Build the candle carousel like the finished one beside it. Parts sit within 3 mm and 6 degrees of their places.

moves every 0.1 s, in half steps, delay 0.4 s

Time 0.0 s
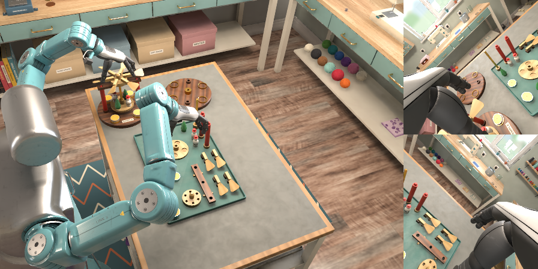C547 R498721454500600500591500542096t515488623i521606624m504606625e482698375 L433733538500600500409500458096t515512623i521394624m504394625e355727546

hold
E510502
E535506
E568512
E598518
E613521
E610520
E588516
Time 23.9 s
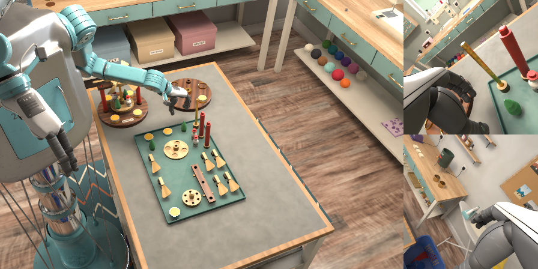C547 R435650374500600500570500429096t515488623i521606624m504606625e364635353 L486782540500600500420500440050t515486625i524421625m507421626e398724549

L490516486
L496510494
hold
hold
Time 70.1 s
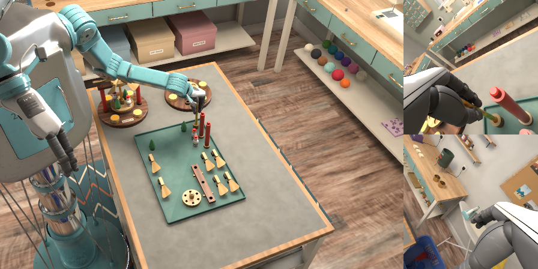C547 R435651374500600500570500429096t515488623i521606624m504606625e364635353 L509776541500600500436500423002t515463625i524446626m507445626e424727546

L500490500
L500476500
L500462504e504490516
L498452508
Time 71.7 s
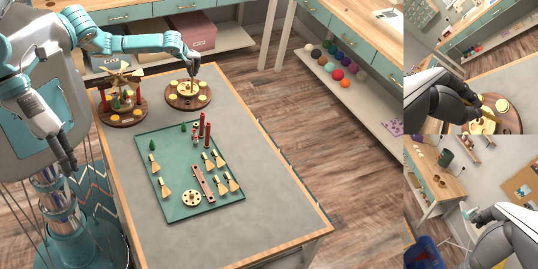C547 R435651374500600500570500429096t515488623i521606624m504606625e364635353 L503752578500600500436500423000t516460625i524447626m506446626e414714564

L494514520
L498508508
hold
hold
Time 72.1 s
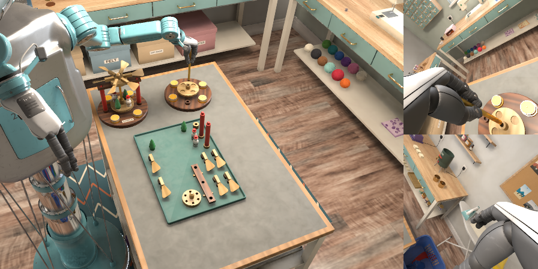C547 R435651374500600500570500429096t515488623i521606624m504606625e364635353 L500751593500600500436500423000t516459625i524447626m506446626e412711567

hold
L498512500502500500500
L498526502504500498500
L498532500
L498530500504500496500
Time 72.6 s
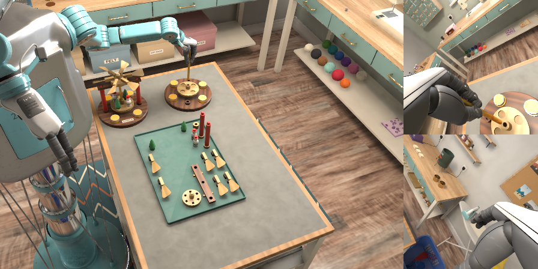C547 R435651374500600500570500429096t515488623i521606624m504606625e364635353 L500752594500600500436500423000t516459625i524447626m506446626e411711566

L498526498502500498500
L498520500
L500516500
L500514500
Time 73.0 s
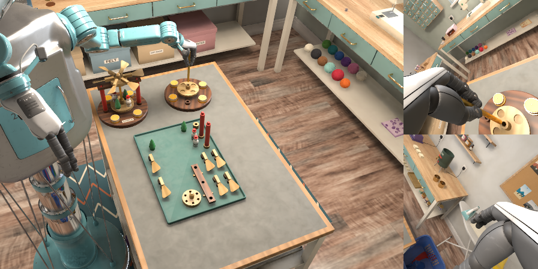C547 R435651374500600500570500429096t515488623i521606624m504606625e364635353 L500757594501600502436502423000t516459625i524447626m506446626e410713564

L500510500
hold
hold
hold
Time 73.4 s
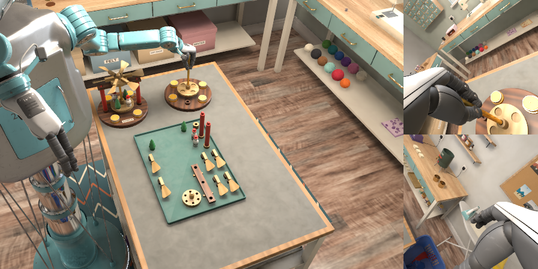C547 R435651374500600500570500429096t515488623i521606624m504606625e364635353 L499762594502600503436503423000t516459625i524447626m506446626e410715563

L500516500
L500532500500500498500
L500538500
L500532500e500506496
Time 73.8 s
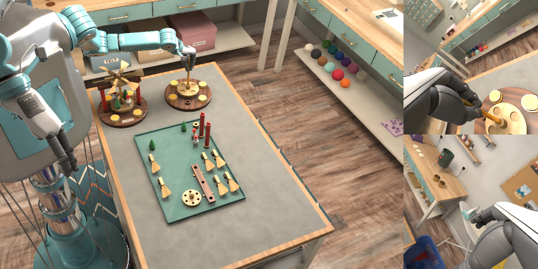C547 R435651374500600500570500429096t515488623i521606624m504606625e364635353 L499763594502600503436503423000t516459625i524447626m506446626e410715563

L500528500502500500500e502504498
L500524500
L500516500
hold
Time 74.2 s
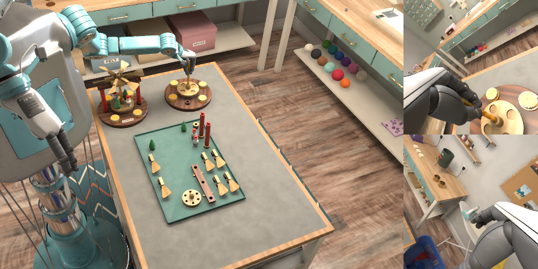C547 R435651374500600500570500429096t515488623i521606624m504606625e364635353 L499770594503600503436504423000t516459625i524447626m506446626e410717561

hold
hold
Lt499494498i499503499m500504498
Lt499500499i500498500m501498499
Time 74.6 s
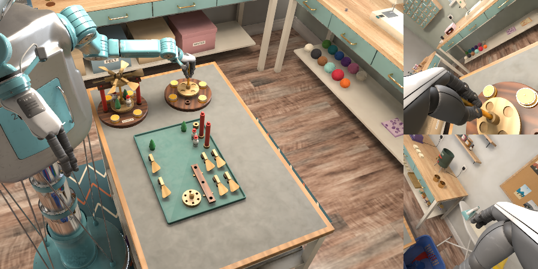C547 R435651374500600500570500429096t515488623i521606624m504606625e364635353 L499773594503600503436504423000t516459625i524447626m506446626e410717561

Lt499508499i500494499m501492499
Lt499510500i499493500m501491500
Lt499510500i499490500m500492500
Lt499505500i500494500m500496500
Lt500502500i500497500
hold
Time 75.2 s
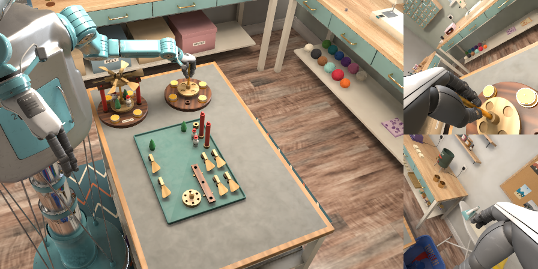C547 R435651374500600500570500429096t515488623i521606624m504606625e364635353 L499773594503600503436504423009t516465624i524442625m506440625e410717561

L504494498
L514484494
L534474484t500505500i500495500m500495500
L560470471t500507500i500492500m500492500
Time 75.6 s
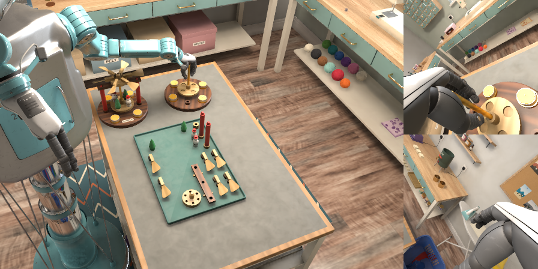C547 R435651374500600500570500429096t515488623i521606624m504606625e364635353 L499773594503600503436504423019t515470624i524436625m506436625e410717561

L568472463500498500500t500507500m500493500
L554478461498496500500
L522488454
L483500440498496502500
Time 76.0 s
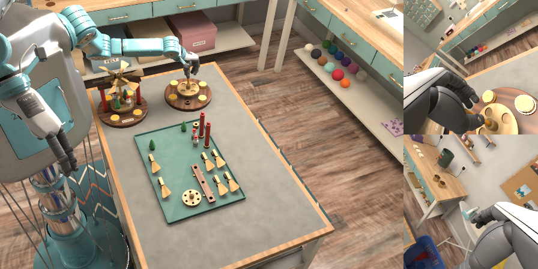C547 R435651374500600500570499429096t515488623i521606624m504606625e364635353 L508767590503600503437504423029t515475624i524431625m506431625e416717561

L455510424500496502500e460522478
L441512411500494500500e448524473
L437514405498494500500
L437514403498494502500
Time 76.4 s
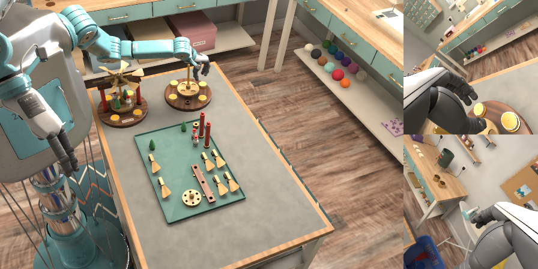C547 R435651374500600500570500429096t515488623i521606624m504606625e364635353 L511765581502600503439503421034t515477624i524429626m506428625e421719558

L439514403498494502500
L439514403498494502500e458522456
L439514405498494502500e462512472
L437516405498494502500e474498498
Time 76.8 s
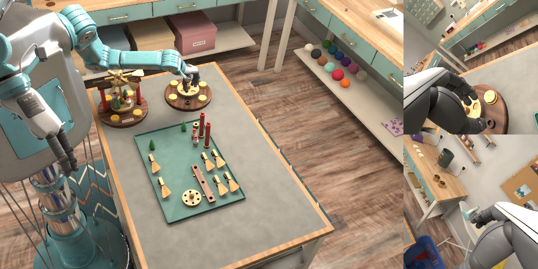C547 R435651374500600500570500429096t515488623i521606624m504606625e364635353 L499768562502600502442503419034t515478624i524429626m506428625e410725551

L437516405498494502500e484494504
L437514405498494502500e492496502
L439514405496494502500e492506486
L439516405498494502500e500510482
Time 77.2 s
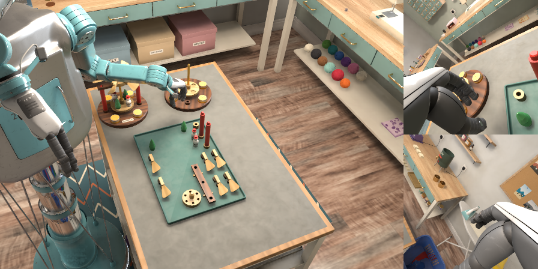C547 R435651374500600500570500429096t515488623i521606624m504606625e364635353 L486771541501600502446502416034t515478624i524429626m506428625e402728545

L441518409498494502500e498514472
L449522421
L463528442
L480530468
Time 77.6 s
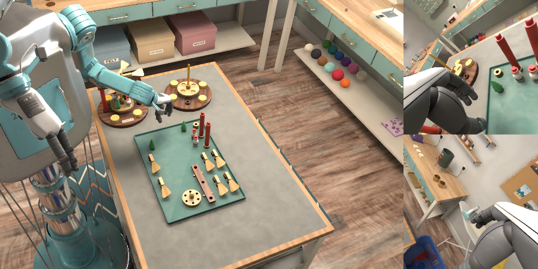C547 R435651374500600500570500429096t515488623i521606624m504606625e364635353 L471774519501600501450501414034t515478624i524429626m506428625e401728543

L492524488
L498512498
L500504500
hold
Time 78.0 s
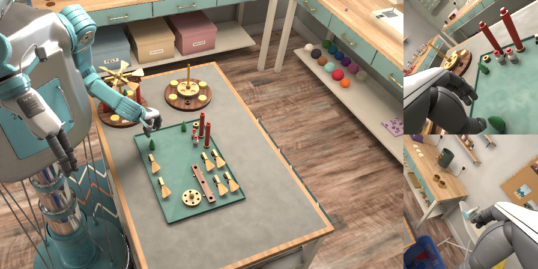C547 R435651374500600500570500429096t515488623i521606624m504606625e364635353 L465779509500600500451500413034t515478624i524429626m506428625e398731537

hold
L500520500
L502540500e506500502
L500554500e520500512
L500554500t500496500i500503500m500503500e532498522
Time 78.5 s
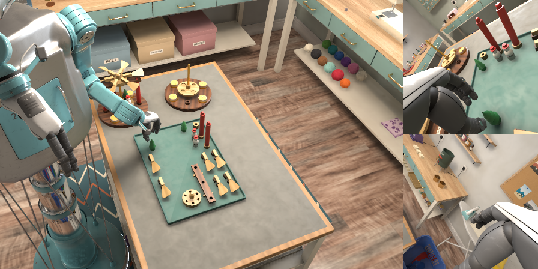C547 R435651374500600500570500429096t515488623i521606624m504606625e364635353 L464781508500600500451500413034t515478624i524429626m506428625e398731536

L500544502t500495500i500505500m500505500e524498514
L502530502t500495500i500505500m500505500e512500502
L500516500t500496499i500502499m500502499
Lt500499500i500502500m500502500
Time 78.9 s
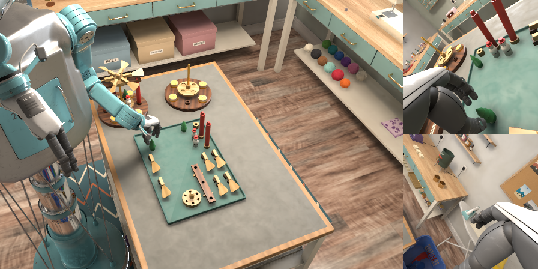C547 R435651374500600500570500429096t515488623i521606624m504606625e364635353 L464789508500600500451500413034t515478624i524429626m506428625e401731538

Lt500498500i500502500m500502500
Lt500498500i500502500m500502500
Lt500500501i500501500m500501500
Lt500496500i500505500m500505500
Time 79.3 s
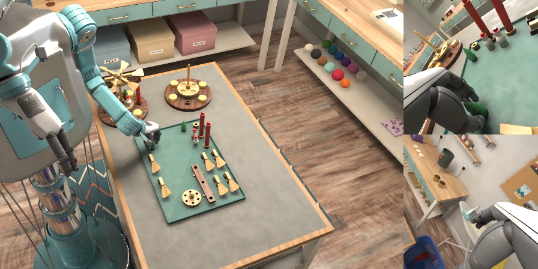C547 R435651374500600500570500429096t515488623i521606624m504606625e364635353 L465795508500600500451500413024t515472624i524434625m506433625e403731538

Li500504500
Lt500494500i500505500m500505500
Lt500499500i500501500m500501500
Lt500496499i500502499m500502499
hold
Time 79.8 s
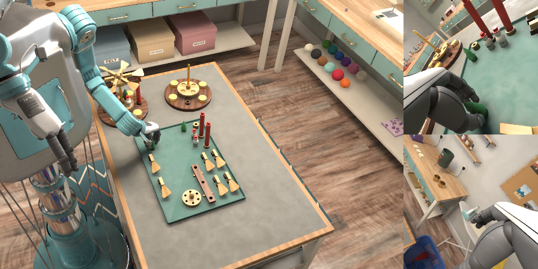C547 R435651374500600500570500429096t515488623i521606624m504606625e364635353 L465795508500600500451500413016t515469625i524438625m506438625e403731538

Lt500494499i499503500m500503499
Lt500495499i499503500
L502490504
L504474510
L512462534
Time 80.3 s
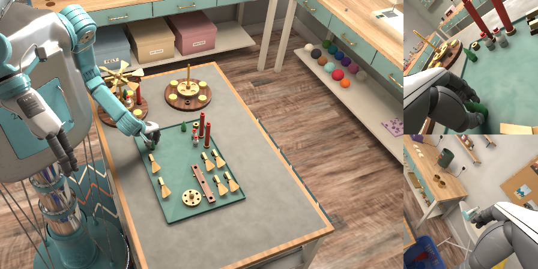C547 R435651374500600500570500429096t515488623i521606624m504606625e364635353 L465795508500600500451500413015t515468625i524439625m506438625e403731539

L521462566
L529468594500498500500e505466564
L533474604e507460566
L535480608500496500500e505460560
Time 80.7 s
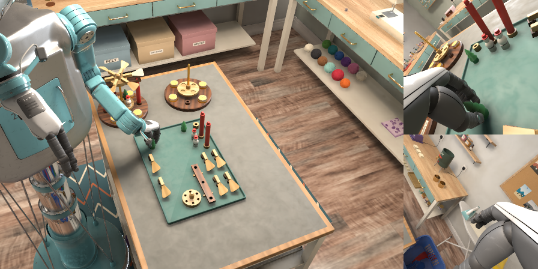C547 R435651374500600500570500429096t515488623i521606624m504606625e364635353 L465791510500600500451500413014t515468625i524439626m507439625e403729541

L535484608e503460552
L535486608502496500500e504460548
L533486610e504460544
L529488610500496500500e502460540
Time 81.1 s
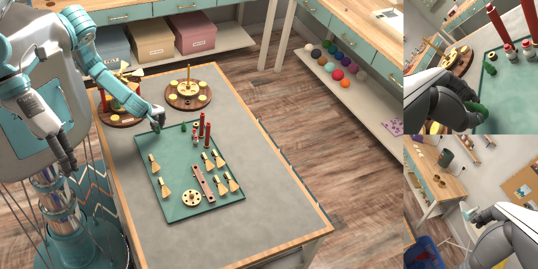C547 R435651374500600500570500429096t515488623i521606624m504606625e364635353 L471785529500600500451500413014t515468625i524439626m507439625e403722554

L523488612e500458538
L517486612500496500500e496458534
L507486612e492460530
L501486612502496498500e482472518
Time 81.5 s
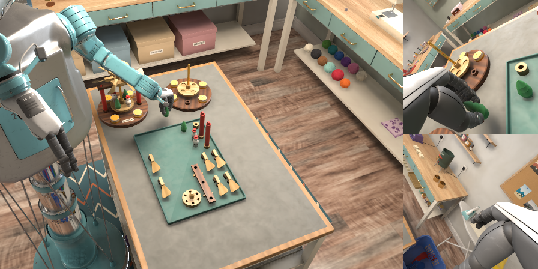C547 R435651374500600500570500429096t515488623i521606624m504606625e364635353 L478782552500600500454500411014t515468625i524439626m507439625e404713564

L495484614e474494500
L499488608502496500500e484504494
L511494598e510498504
L533500576
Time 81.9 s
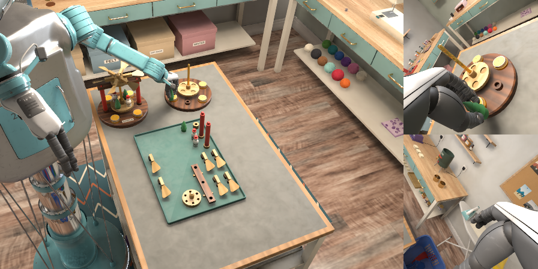C547 R435651374500600500570500429096t515488623i521606624m504606625e364635353 L481779575499600499456499410014t515468625i524439626m507439625e402705570

L554508547
L558512519500498500500
L548512502
L528508496
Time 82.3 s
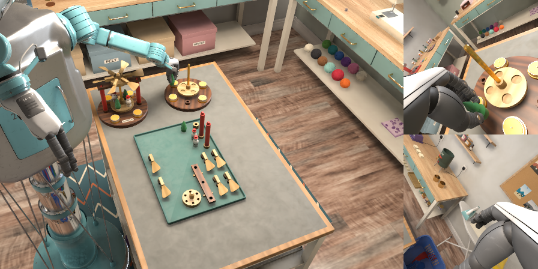C547 R434651374500600500570500429096t515488623i521606624m504606625e364635353 L482777597500600500458500409014t515468625i524439626m507439625e404705570

Lt502495499
L502500498
hold
hold
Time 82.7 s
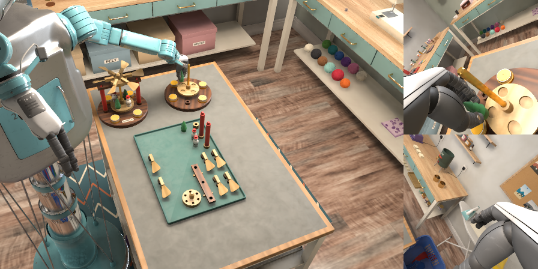C547 R435651374500600500570500429096t515488623i521606624m504606625e364635353 L493779601500600499459499409014t515468625i524439626m507439625e414707570

L500514502504500498500
L502528502
L500532502504500498500
L502524500
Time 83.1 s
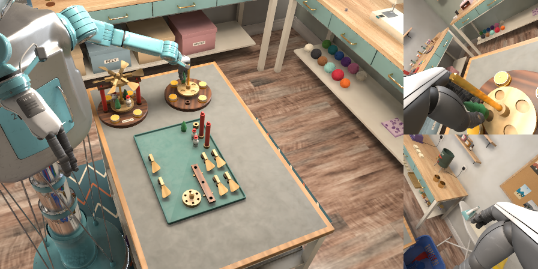C547 R435651374500600500570500429096t515488623i521606624m504606625e364635353 L494780601500600500459500409014t516468625i524439626m507439625e414707570

hold
L500504498t500495498i500503499
hold
hold
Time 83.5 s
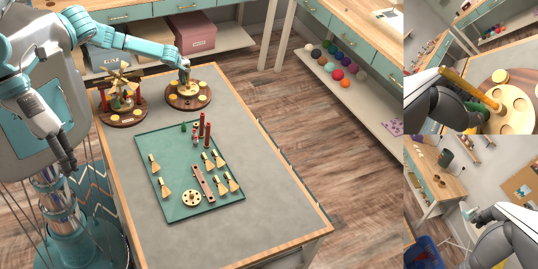C547 R435651374500600500570500429096t515488623i521606624m504606625e364635353 L494785601501600503459503409014t516468625i524439626m506439625e416710567

hold
hold
Lt500496499i499502499
Lt500498500i500501500m500501500
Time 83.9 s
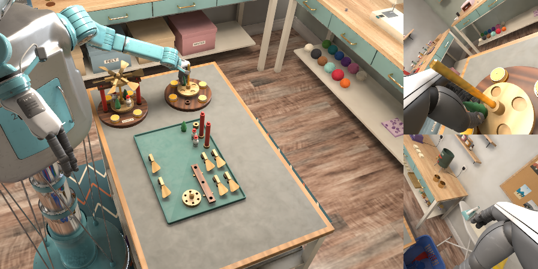C547 R435651374500600500570500429096t515488623i521606624m504606625e364635353 L494786601501600503458503409014t516468624i524439626m507439625e416711567

Lt500501500i500499500m500499500
Lt500501500i500499500
Lt500502500i500498500m500498500
Lt500502500i500497500m500497500
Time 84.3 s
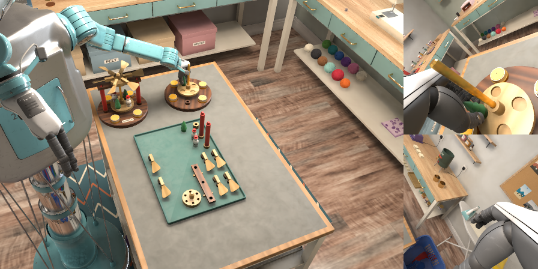C547 R435651374500600500570500429096t515488623i521606624m504606625e364635353 L494786601501600503458503409014t516469624i524439626m507439626e416711567

Lt500505500i500495500m500494500
Lt500506500i500493500m500493500
hold
hold
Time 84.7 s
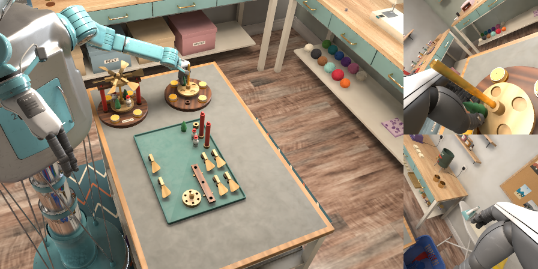C547 R435651374500600500570500429096t515488623i521606624m504606625e364635353 L494786601501600503458503409019t515471624i524437626m507437626e416711567

hold
hold
L500498500
L500482500
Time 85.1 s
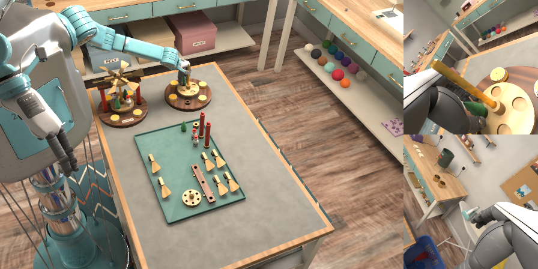C547 R435651374500600500570500429096t515488623i521606624m504606625e364635353 L494786601501600503458503409031t515476624i524430626m507431626e416711567

L500458500
L500428500e484464526
L500404498
R500500500 L504390492e480474518
L506388484e484494504
L508402474498502500500e494508494
